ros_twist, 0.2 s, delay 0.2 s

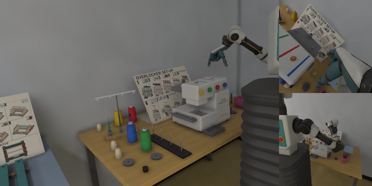R 461 -365 1068, 0 0 -100, 100 0 0, 72, tips 15 -12 123, 15 105 124, 6 44 74, -10 40 66, -22 39 60. Base. Camera -135 963 1277, 69 -68 -25, -72 -69 -10

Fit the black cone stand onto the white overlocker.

twist: {linear: {x: -0.002, y: -0.002, z: 0.000}, angular: {x: 0.00, y: 0.00, z: 0.00}}
gripper: {position: 0.071}
thumb: {thumb_x: 0.000, thumb_y: 0.000, thumb_z: 0.000}
index: {index_x: 0.000, index_y: 0.000, index_z: 0.000}
middle: {middle_x: 0.000, middle_y: 0.000, middle_z: 0.000}
ring: {ring_x: 0.000, ring_y: 0.000, ring_z: 0.000}
little: {little_x: 0.000, little_y: 0.000, little_z: 0.000}
cmd_vel: {linear: {x: -0.025, y: 0.287}, angular: {z: 0.34}}
